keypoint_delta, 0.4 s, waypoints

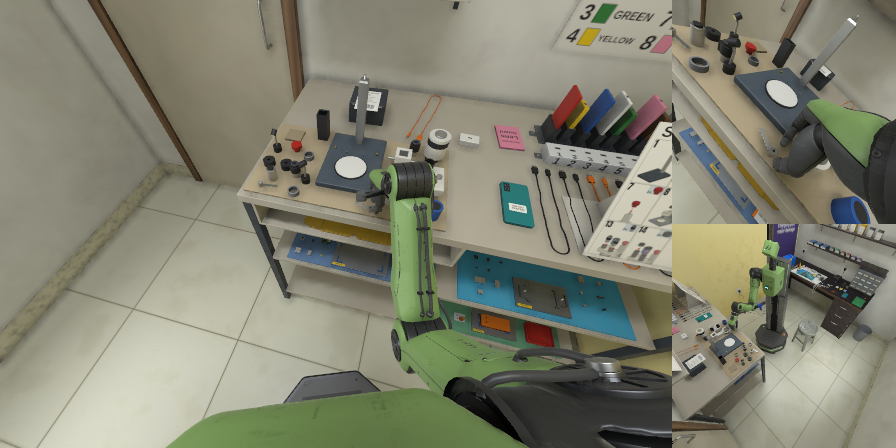R 100 534 439, -2 100 3, -9 -3 100, 10, tips 15 29 124, 15 65 125, 6 43 74, -10 40 66. Base. Camera 574, 0 82 58, 100 0 0

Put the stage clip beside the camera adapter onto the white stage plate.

R618428439512502538537489542t500500500i500500500m500500500r500500499 B500500500
